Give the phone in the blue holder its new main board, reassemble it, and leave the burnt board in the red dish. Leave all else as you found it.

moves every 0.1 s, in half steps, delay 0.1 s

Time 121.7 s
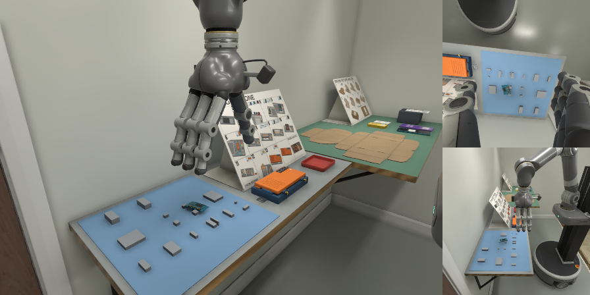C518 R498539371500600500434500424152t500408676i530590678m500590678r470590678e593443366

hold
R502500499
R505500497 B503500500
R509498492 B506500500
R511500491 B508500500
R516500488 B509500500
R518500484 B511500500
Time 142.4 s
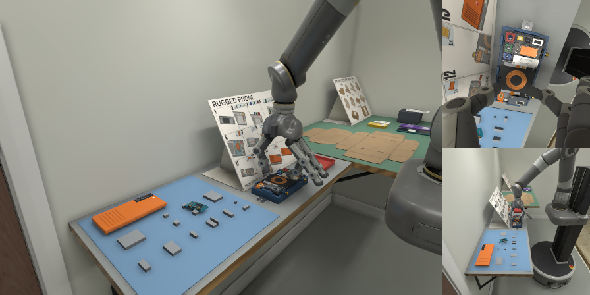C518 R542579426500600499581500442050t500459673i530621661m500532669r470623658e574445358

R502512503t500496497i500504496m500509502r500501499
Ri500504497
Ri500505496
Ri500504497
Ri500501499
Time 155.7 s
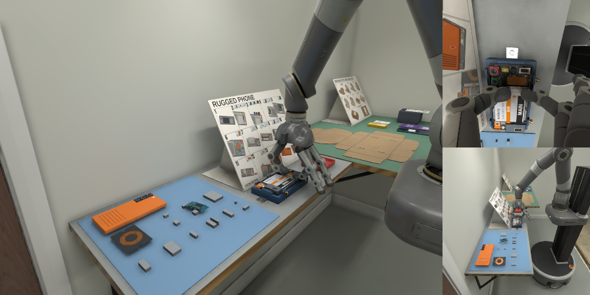C518 R552586433500600500571501430016t500479658i530609669m500518660r470609669e566449362

R502500499i500492505r500492505
R502498499i500492504r500493504
R500494500i500493504
R500492500
R500492500i500496502r500498501
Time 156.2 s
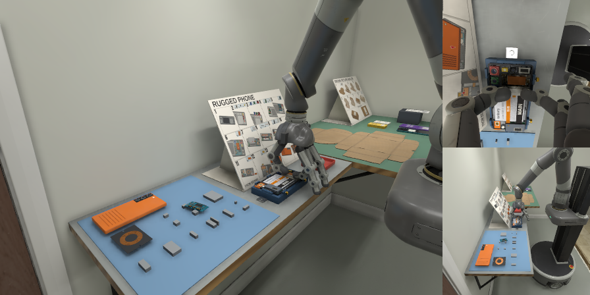C518 R552585433500600500571500430016t500478658i530598675m500518660r470600675e567449362

R500490500
R500492500
R500496500
hold
hold
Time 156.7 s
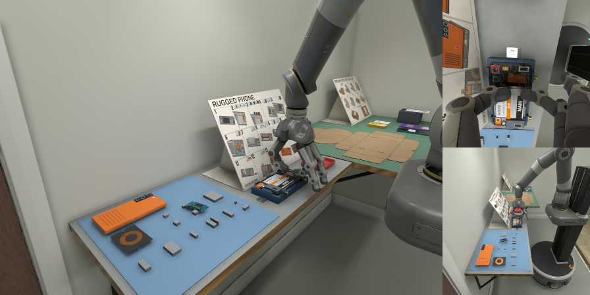C518 R552584433500600500571500430016t500478658i530594677m500518660r470598675e568448361

hold
R496484493t500509495m500486492r500499500
R488470481t500508496m500488494
R474468459t500507496m500489494r500498500
R461476437r500498501
R449486423m500490494r500498501
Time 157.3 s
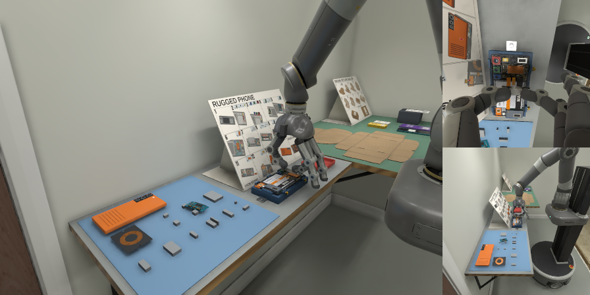C518 R549578428499600500571501430016t500478658i530594677m500518660r470596676e572446356

R447494415t500506497m500490495e517502444
R446500414e512506448
R447506415m500491495e506512449
R447522420e495520454
R451538427
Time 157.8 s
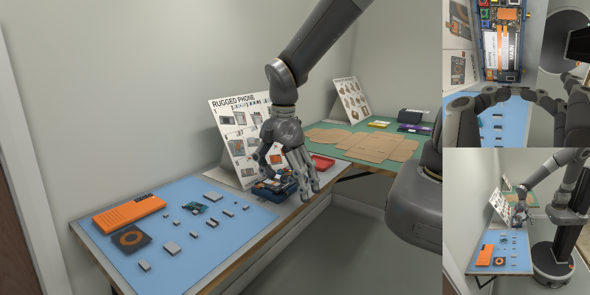C518 R535577406500600501571500430016t500478658i530594677m500518660r470595676e576447339

R467550448
R482556471
R494548490
R497532499
R500520500
